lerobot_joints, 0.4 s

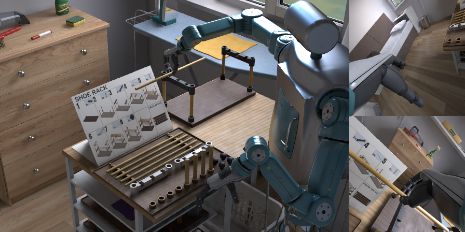R joints 98 85 -98 105 53 -79 81, 441 -551 258, 0 0 -100, 55 -83 0, 7, tips 15 34 124, 24 55 126, 7 56 125. L joints 22 28 3 127 28 -106 15, 443 311 234, 0 0 -100, -100 0 0, 96, tips 15 12 123, 21 -106 124, 4 -106 125. Torso joints 390. Base. Camera 811 1601 1362, -15 -84 -52, -98 17 0
{"right_j1.pos": 98.3, "right_j2.pos": 85.2, "right_j3.pos": -97.9, "right_j4.pos": 104.8, "right_j5.pos": 52.9, "right_j6.pos": -78.6, "right_j7.pos": 81.1, "right_grip.pos": 7, "right_thumb_x.pos": 15.0, "right_thumb_y.pos": 34.0, "right_thumb_z.pos": 124.0, "right_index_x.pos": 23.8, "right_index_y.pos": 55.4, "right_index_z.pos": 125.8, "right_middle_x.pos": 7.0, "right_middle_y.pos": 55.8, "right_middle_z.pos": 124.9, "left_j1.pos": 22.0, "left_j2.pos": 27.7, "left_j3.pos": 3.2, "left_j4.pos": 127.4, "left_j5.pos": 28.4, "left_j6.pos": -105.7, "left_j7.pos": 14.7, "left_grip.pos": 100, "left_thumb_x.pos": 15.2, "left_thumb_y.pos": 12.0, "left_thumb_z.pos": 123.1, "left_index_x.pos": 21.2, "left_index_y.pos": -105.7, "left_index_z.pos": 124.2, "left_middle_x.pos": 4.1, "left_middle_y.pos": -106.2, "left_middle_z.pos": 125.3, "t1.pos": 390.3, "forward.pos": 0.0, "left.pos": 0.0, "turn_left.pos": 0.0}

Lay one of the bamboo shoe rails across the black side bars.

{"right_j1.pos": 99.7, "right_j2.pos": 102.3, "right_j3.pos": -96.4, "right_j4.pos": 104.1, "right_j5.pos": 55.9, "right_j6.pos": -71.0, "right_j7.pos": 64.2, "right_grip.pos": 0, "right_thumb_x.pos": 16.2, "right_thumb_y.pos": 49.1, "right_thumb_z.pos": 118.9, "right_index_x.pos": 22.0, "right_index_y.pos": 46.8, "right_index_z.pos": 122.7, "right_middle_x.pos": 6.1, "right_middle_y.pos": 47.9, "right_middle_z.pos": 121.2, "left_j1.pos": 22.7, "left_j2.pos": 27.8, "left_j3.pos": 3.3, "left_j4.pos": 127.8, "left_j5.pos": 28.7, "left_j6.pos": -106.6, "left_j7.pos": 14.9, "left_grip.pos": 100, "left_thumb_x.pos": 15.2, "left_thumb_y.pos": 12.0, "left_thumb_z.pos": 123.1, "left_index_x.pos": 21.2, "left_index_y.pos": -105.7, "left_index_z.pos": 124.2, "left_middle_x.pos": 4.1, "left_middle_y.pos": -106.2, "left_middle_z.pos": 125.3, "t1.pos": 386.4, "forward.pos": 0.1, "left.pos": 0.1, "turn_left.pos": 0.0}
